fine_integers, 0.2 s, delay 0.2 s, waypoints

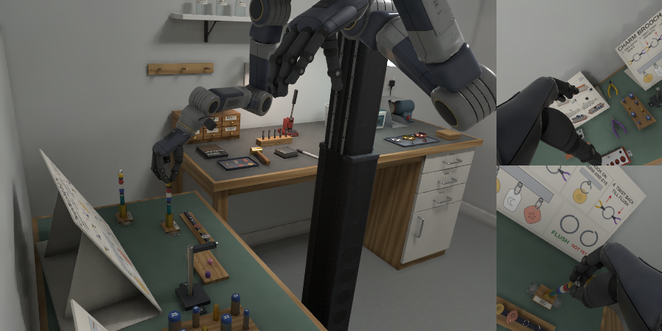R 440 -101 163, 1 1 -100, 100 4 1, 3, tips 15 38 125, 23 55 125, 6 56 125, -10 42 57, -22 41 52. L 382 421 514, 0 0 -100, -100 0 0, 96, tips 15 12 123, 21 -106 124, 4 -106 125, -13 -107 122, -28 -104 102. Base. Camera 753 922 617, -45 -82 -36, -88 47 5
44038,-10120,16304,-21724,-22650,-170,304,1454,3763,12451,2348,5519,12523,581,5615,12526,-965,4234,5724,-2171,4132,5203,38220,42120,51425,22201,-22189,-8,9600,1508,1200,12308,2108,-10566,12423,400,-10619,12530,-1252,-10691,12154,-2813,-10437,10222,0,0,0

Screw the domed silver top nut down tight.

44018,-10153,16211,-25840,-17885,40,0,1561,4559,12237,2310,5283,12456,566,5138,12303,-975,4174,5841,-2143,4134,5199,38295,42104,51401,22207,-22194,-6,9600,1508,1200,12308,2108,-10565,12424,400,-10618,12530,-1252,-10691,12154,-2812,-10437,10222,24,-12,-1
